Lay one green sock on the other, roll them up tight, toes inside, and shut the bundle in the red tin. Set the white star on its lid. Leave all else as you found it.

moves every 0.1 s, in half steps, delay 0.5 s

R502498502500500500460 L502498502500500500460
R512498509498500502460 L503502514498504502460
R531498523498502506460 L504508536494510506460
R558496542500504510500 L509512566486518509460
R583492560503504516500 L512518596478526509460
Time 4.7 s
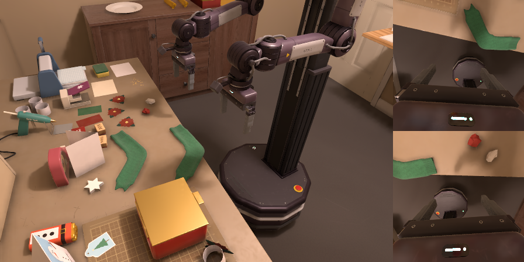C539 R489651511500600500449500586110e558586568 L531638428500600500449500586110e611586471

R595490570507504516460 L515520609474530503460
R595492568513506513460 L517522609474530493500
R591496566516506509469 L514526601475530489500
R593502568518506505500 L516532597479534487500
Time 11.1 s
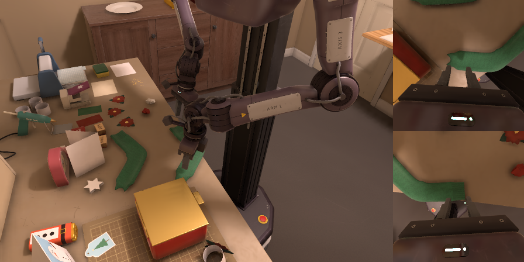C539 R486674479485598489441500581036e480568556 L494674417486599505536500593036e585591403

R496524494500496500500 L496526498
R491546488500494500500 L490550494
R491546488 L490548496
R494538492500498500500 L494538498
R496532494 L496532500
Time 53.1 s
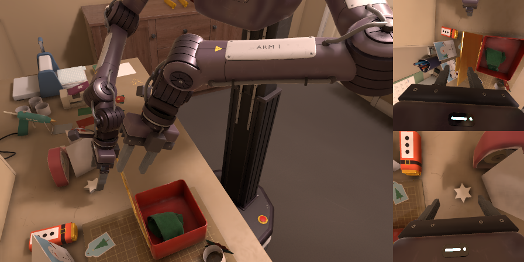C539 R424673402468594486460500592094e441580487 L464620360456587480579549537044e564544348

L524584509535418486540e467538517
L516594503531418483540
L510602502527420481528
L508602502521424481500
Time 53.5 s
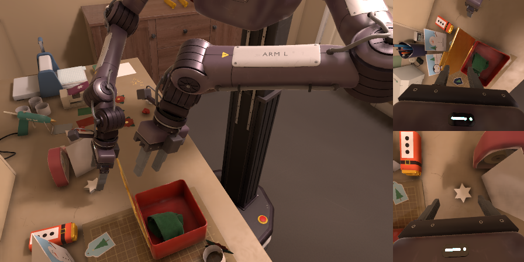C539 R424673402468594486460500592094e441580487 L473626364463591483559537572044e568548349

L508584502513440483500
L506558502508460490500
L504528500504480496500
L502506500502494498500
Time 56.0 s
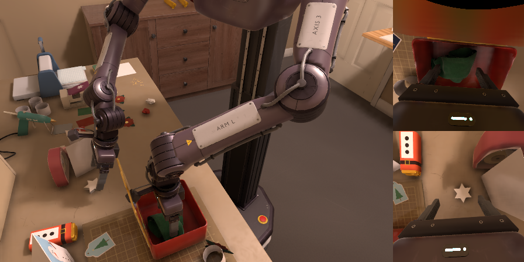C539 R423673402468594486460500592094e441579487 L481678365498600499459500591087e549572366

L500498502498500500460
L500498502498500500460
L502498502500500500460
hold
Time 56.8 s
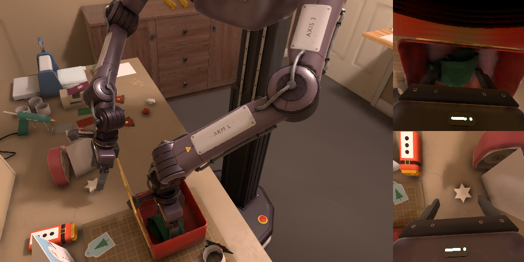C539 R423673402468594486460500592094e441579487 L481684366497600498459501591087e547573369

L502498502500500502490
L504500502500500500490
L502500500500500500490
L500498502500500500490
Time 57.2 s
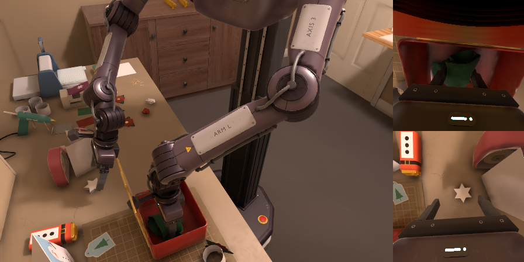C539 R423673402468594486460500592094e441579487 L481684366497600498459500591049e547573369

L502498502500500500490
L502500502500500500490
L502500500500500500490
L502500502500500500490
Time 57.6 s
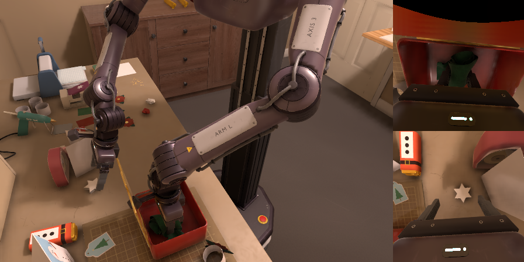C539 R423673402468594486460500592094e441579487 L481684366497600498459500591034e547573368

L502500502500500500491
L502500502500500500491
L502498502500500500491
hold
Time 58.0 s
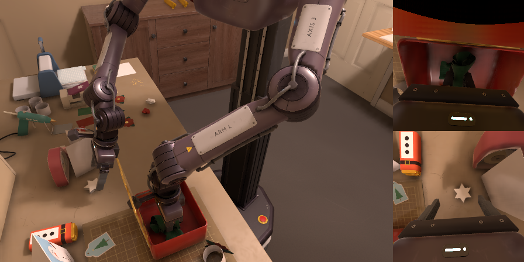C539 R423673402468594486460500592094e441579487 L481684366497600499459500591019e547573368

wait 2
L500498502
L498484506e494492494
L497470512e497488488
L493464518
L493466524
L489468528
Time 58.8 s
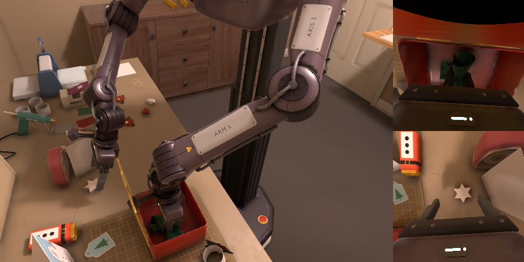C539 R423673402468594486460500592094e441579487 L481684366497600499459500591017e547573368

L489472528
L493484518
hold
L502498502
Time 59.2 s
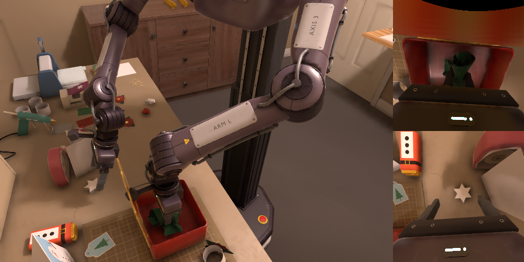C539 R423673402468594486460500592094e441580487 L480678369497600499459500591017e548572366

hold
hold
hold
hold
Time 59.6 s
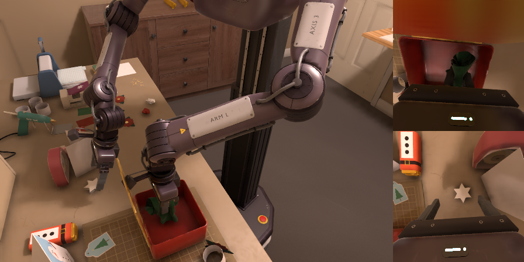C539 R423673402468594486460500592094e441580487 L478673373497600498459500591017e548571366

hold
L500502502500500506500
L498506502502500510500
L496512506513500513500
L496514510525500515500
L500516506528502507500
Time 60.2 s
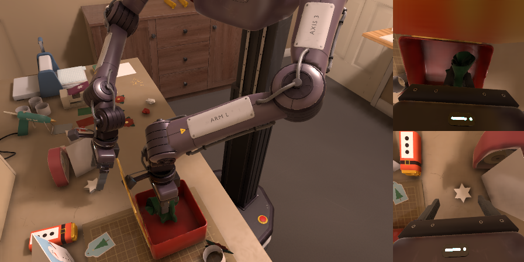C539 R423673402468594486460500592094e441580487 L478673373497600499459500591017e548571366

L504516500526502499500
L508516490516500495500
L513514479504500496500
L517510473496500496500
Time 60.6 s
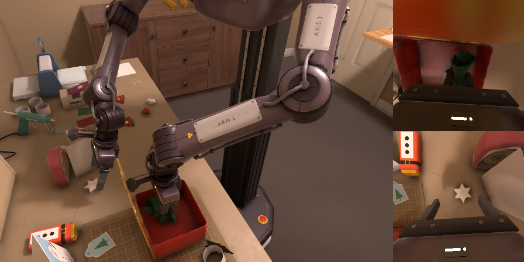C539 R423673402468594486460500592094e441580487 L477676374490599505459491591017e551572366

L517506471492500496500
L515504475492500496500
L509502484494500496540
L506500494496500498540
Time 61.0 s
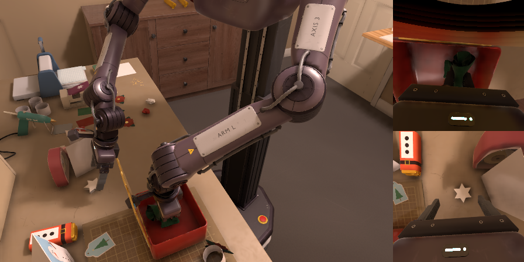C539 R423673402469594486460500592094e441580487 L478680372490597520459477589016e548572367

L502498500498500500540
L502498502500500500540
L502496502500500500540
L502498502500500500540
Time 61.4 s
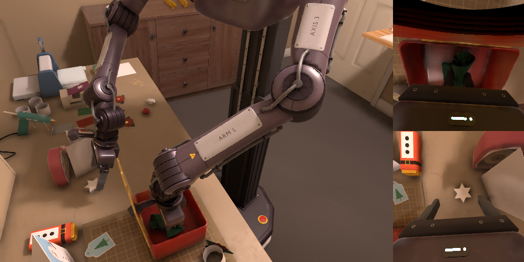C539 R424673402468594486460500592094e441580487 L481681366493599515459483590017e548572367

L502498502500500500540
L502498502500500500540
L502498502500500500526
hold
hold
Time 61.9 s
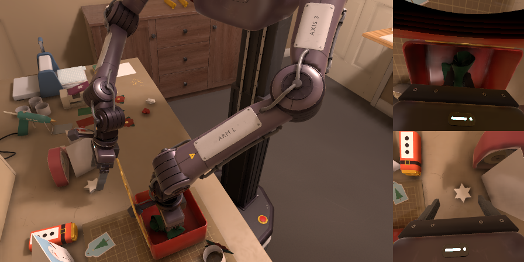C539 R423673402468594486460500592094e441580487 L481681366494599514459485590017e548572367

hold
hold
L502496502
hold
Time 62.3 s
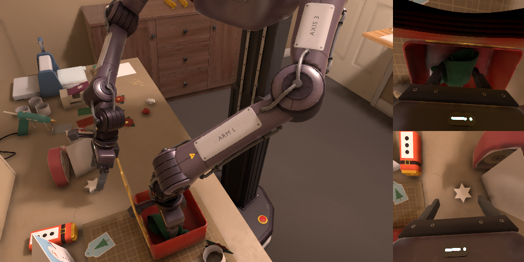C539 R423673402468594486460500592094e441580487 L481681366494599514459485590074e548572367

hold
L500494502
L502484502498500500500
L502470500496500500500
L502448498494500502500
L502428500492504502470e527472471
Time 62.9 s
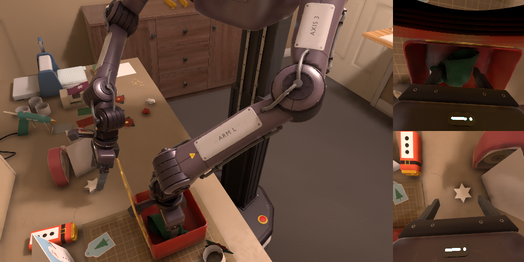C539 R423673402468594486460500592094e441580487 L481681366494599514459484590073e548572366

L502414502488518507500e532462465
L498402506487536513500
L496392506479554517500
L494388506471568517500
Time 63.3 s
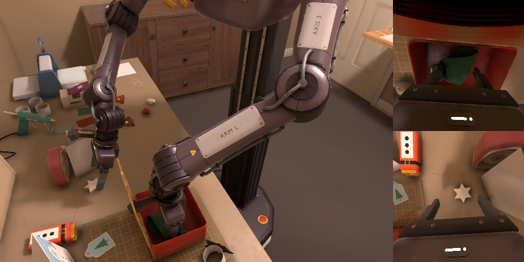C539 R423673402469594486460500592094e441580487 L481678366494599513459486590073e550571365

L490392504467576517500
L484400499465580516500
L478412493463580514500
L470422489458578510500
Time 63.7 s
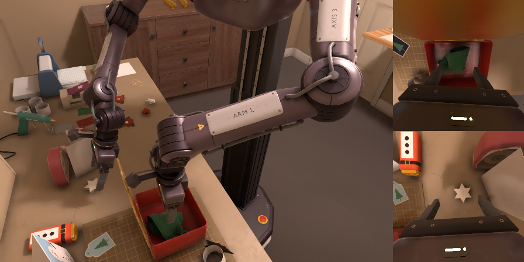C539 R423673402468594486460500592094e441579487 L481659366489599506473492596073e559563357

L453438480458576508500e489464486
L441454475460572506500e481468489
L447470476468556503500
L463482486476538503500
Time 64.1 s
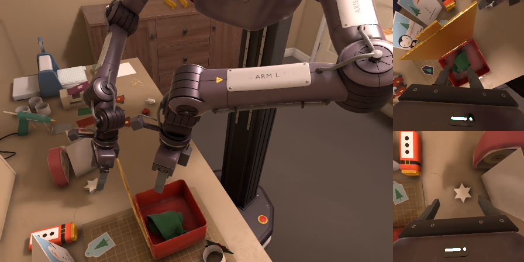C539 R424673402468594486460500592094e441579487 L479636366474596491528516595043e567553351

L482492495488520503500
L496496498
hold
hold
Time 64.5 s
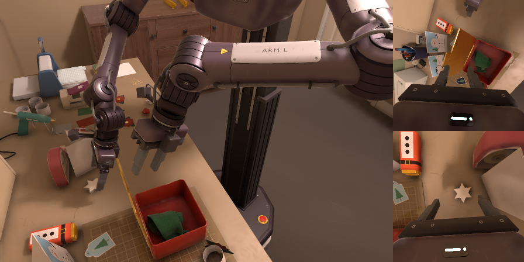C539 R424673402468594486460500592094e441579487 L469622362460590482572543555043e566545348

R492530498 L496508500
R484558497500498500500 L492520496
R482558495 L488534495498500500500
R486542495500500500460 L488540497
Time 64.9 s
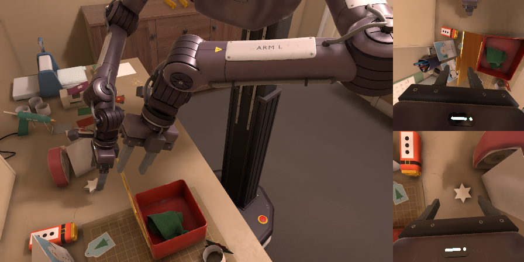C539 R423673402468594486460500592094e441579487 L464620359455587480579549536043e565543348

R494522498500500500460 L510532508498500506500
R500506502500500500460 L537516518495500512500
L561508529493500516500
R504498504500500502460 L572510537491500520500
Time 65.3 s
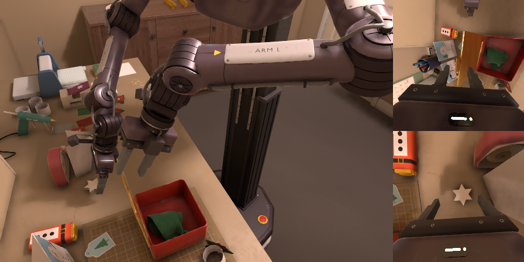C539 R422680401469594486459500591094e443580483 L463622359455587480579549536043e564544348

R502498502500500500460 L574516537491500522500
R500498502500500500460 L570522535491500522500e569498513
R498498502500500500490 L563530531491500522500
R498498502500500500490 L559536527489500523500
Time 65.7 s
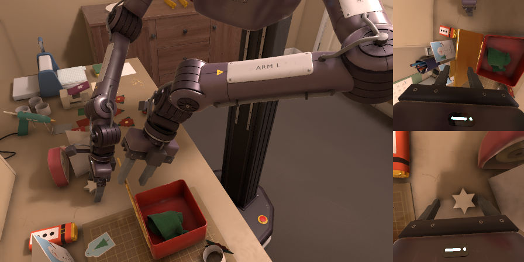C539 R419686400469594486459500591086e445580479 L464629359452585478577553535044e568547349

R502484502498500500490 L559542527489500523500
R508466500e484492511 L557550526489500523500
R514442497 L551556524487500523500
R518420495 L543562522487500523500
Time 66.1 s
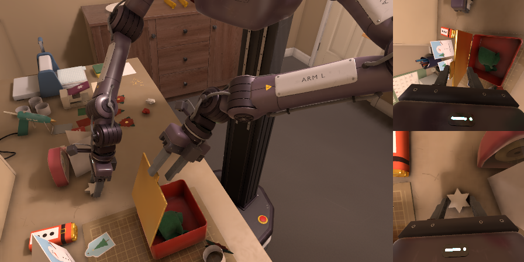C539 R420686400469594486459500591055e445581479 L480632367439574473568567531043e586547351

R520412493 L537566520489500523500
R524412491 L531566517491500522500
R541426484e508504492 L523562513493500516500e474562543
R557444477502500500500e519508475 L517556511494500510500e476550537
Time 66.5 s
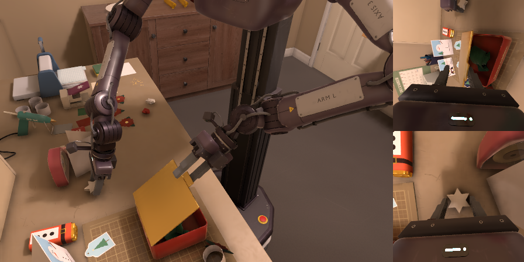C539 R421683400469594486459500591054e443580481 L493642372428561468556579526043e591554356

R559464475 L510550508e481538533
R551482480 L508544504e485528527
R530492489 L504534502
R510496498 L506522504
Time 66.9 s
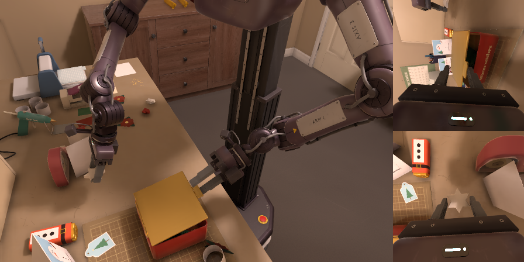C539 R425664398469594485459501591054e441579486 L501656376419545463541589519043e588569364

L525498515e522502507
L545478524e542490502
L537478518
L514490507
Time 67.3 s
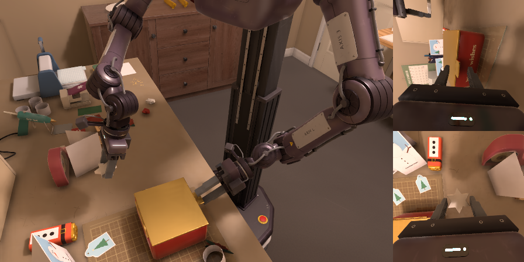C539 R437656393468594486459500591054e445581482 L504668377417540463537592517043e583578372

hold
hold
hold
hold
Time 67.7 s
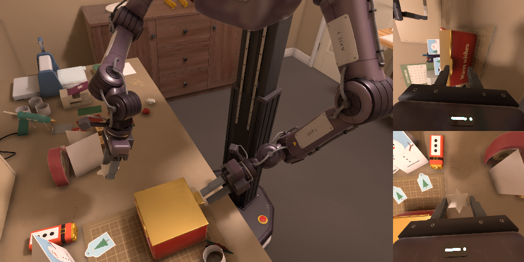C539 R438656392469594486459500591054e445582482 L509669380417541463537591517043e588578374

hold
L502498504
L500500504
hold
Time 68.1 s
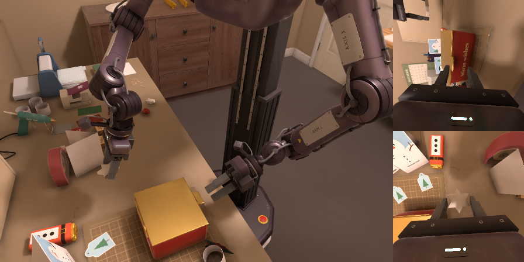C539 R438655392469594486459500591054e445582481 L511668381417541462537591517043e589577373

hold
hold
R518500493500496500500 L527488469502500496500
R539502482500492500500 L553478434504500492500
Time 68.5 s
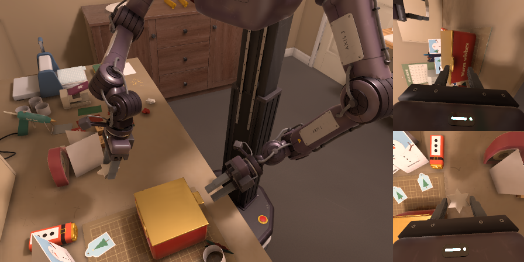C539 R438655392469594486459500591054e445582481 L511668381417541463537591517043e589578373

R567504469500486500500 L565476419506500490500
R588504458500480500500 L563476419506500490500
R600506452498476500500 L561476421504500490500e537426466
R602506452498476500500 L557476429504502490500e531430473
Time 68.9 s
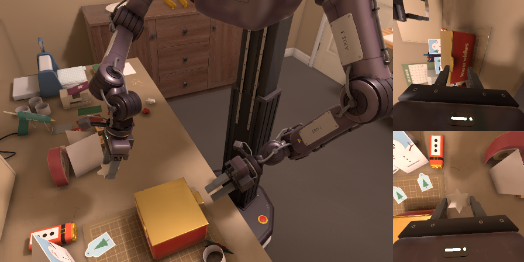C539 R438656392469594486459500591054e445582481 L511668380417541463538591517043e589578374

R602506454500476500500 L534484456504500494500
R600506456500478500500e541488440
R584510462498482498500e538486446
R563512471498486498500
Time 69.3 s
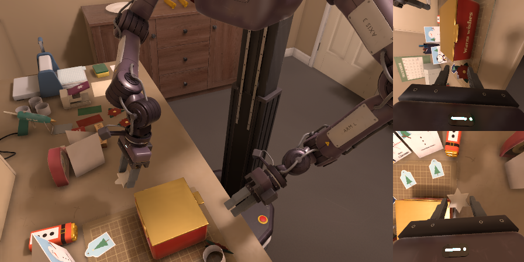C539 R454657384471594483448499585054e450582475 L525662362421549464545587521043e598563365

R537518486500490500500
R516520497
R502516502
R500510502500500498516
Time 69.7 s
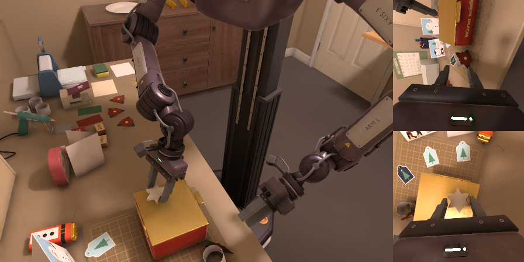C539 R477659373474594478434499575054e458581463 L531660354422553465548585522043e603554361

R500504502
hold
hold
hold
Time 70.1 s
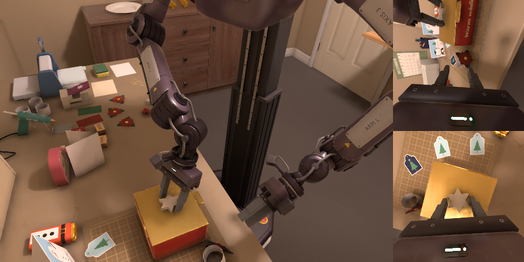C539 R484663370475594476429499571054e463580457 L531660354423553465548585522043e603554361

hold
hold
hold
hold
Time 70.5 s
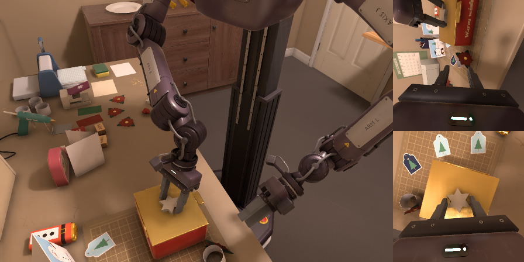C539 R484664369476594476429500571059e464580457 L531660354423553465548585522043e603554361

hold
R500494504
R509466512
R517434519
R521420523
R519426523
R511454516
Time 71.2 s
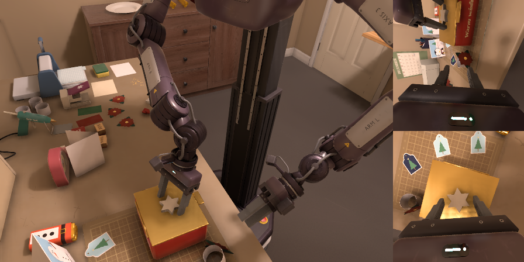C539 R484664370476594476429500571070e464580457 L531660354422553465548585522043e603554361

R502484506
hold
hold
hold
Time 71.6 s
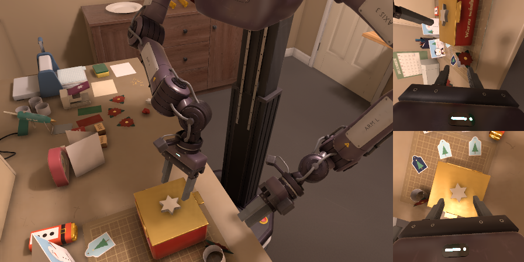C539 R487651373476594476429500571070e463582462 L531660354422553465548585522043e603554361

hold
R502498504
R502498504e498494492
hold
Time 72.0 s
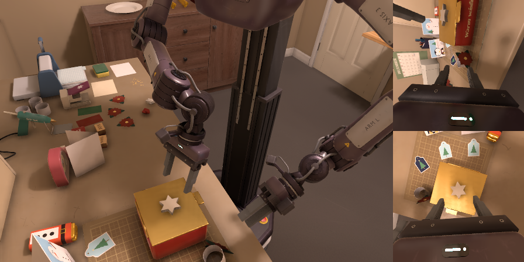C539 R488647374476594476429500571070e465584463 L531660354423553465548585522043e603554361

hold
hold
R500498504
hold
hold
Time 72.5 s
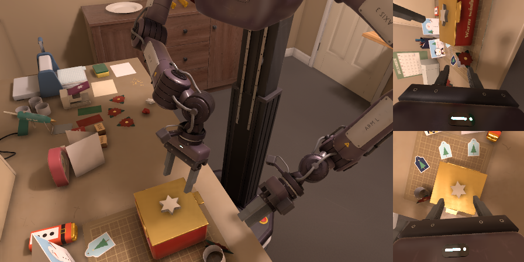C539 R488647374476594476429500571070e464584463 L531660354422553465548585522043e603554361

hold
hold
hold
hold
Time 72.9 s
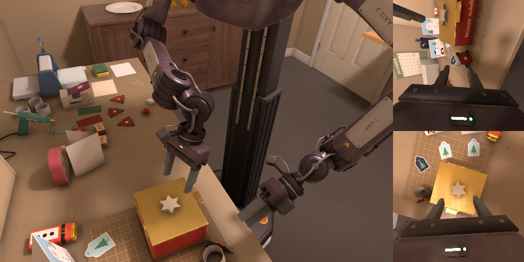C539 R488647374476594476429500571070e464584463 L531660354422553465548585522043e603554361

hold
hold
hold
hold
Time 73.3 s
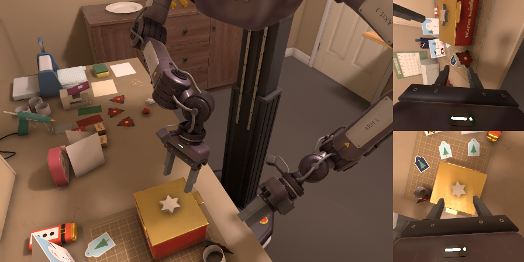C539 R488647374476594476429500571070e464584463 L531660354422553465548585522043e603554361

done
